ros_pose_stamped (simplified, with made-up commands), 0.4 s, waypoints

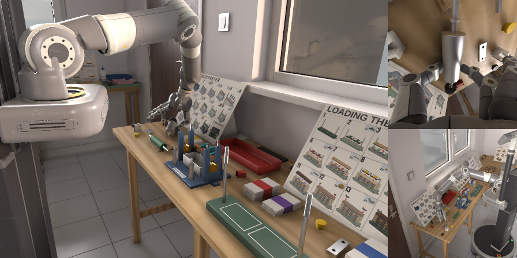R 423 575 41, -28 25 -93, -92 22 34, 36, tips 0 -32 175, 30 115 165, 0 27 177, -30 115 165. Base. Camera 236 -723 463, 21 92 -32, 98 -22 2
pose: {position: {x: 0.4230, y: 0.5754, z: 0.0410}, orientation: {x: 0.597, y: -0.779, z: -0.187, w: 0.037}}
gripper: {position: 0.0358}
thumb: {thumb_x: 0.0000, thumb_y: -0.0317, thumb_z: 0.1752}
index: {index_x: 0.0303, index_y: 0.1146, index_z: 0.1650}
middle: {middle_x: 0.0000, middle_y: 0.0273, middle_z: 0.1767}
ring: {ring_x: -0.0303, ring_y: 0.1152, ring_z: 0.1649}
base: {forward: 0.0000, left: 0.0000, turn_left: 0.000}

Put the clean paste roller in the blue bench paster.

pose: {position: {x: 0.4228, y: 0.5745, z: 0.0657}, orientation: {x: 0.597, y: -0.779, z: -0.187, w: 0.037}}
gripper: {position: 0.0207}
thumb: {thumb_x: 0.0000, thumb_y: -0.0080, thumb_z: 0.1672}
index: {index_x: 0.0303, index_y: 0.1018, index_z: 0.1731}
middle: {middle_x: 0.0000, middle_y: -0.0056, middle_z: 0.1637}
ring: {ring_x: -0.0303, ring_y: 0.1053, ring_z: 0.1713}
base: {forward: 0.0000, left: 0.0001, turn_left: 0.000}
